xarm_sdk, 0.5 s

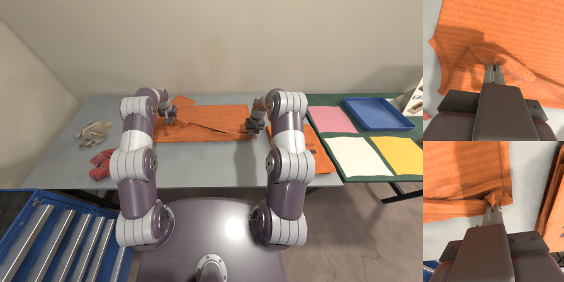R 533 -235 838, -5 0 -100, 2 -100 0, 4. L 635 245 866, 23 0 -97, 1 -100 0, 4. Base. Head 0 54. Camera 17 0 1505, 58 0 -81, 0 -100 0
right.set_servo_cartesian([533.3, -234.7, 838.4, -179.9, 2.7, 1.0])
right.set_gripper_position(32)
left.set_servo_cartesian([635.3, 244.9, 865.9, -179.8, -13.5, 0.5])
left.set_gripper_position(36)
base.move(0.0, 0.0, 0.0)
head.move(-0.1, 54.4)

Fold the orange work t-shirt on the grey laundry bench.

right.set_servo_cartesian([514.0, -235.1, 867.1, -179.9, 0.4, 1.4])
right.set_gripper_position(5)
left.set_servo_cartesian([575.0, 243.2, 929.2, -179.8, -8.9, 0.5])
left.set_gripper_position(0)
